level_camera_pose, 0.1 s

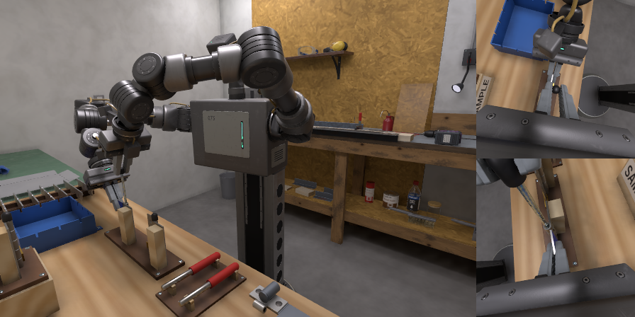R -349 313 720, 44 80 -42, -69 -1 -73, 2. L -316 198 696, -38 85 37, 69 0 72, 14. Base. Camera 406, -1 25 97, 100 3 0
R413578430544580458431499427002 L421550424462585537569500572014 B500500500

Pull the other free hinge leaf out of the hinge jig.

R411579431543580458431500427000 L421549424462585537569500572008
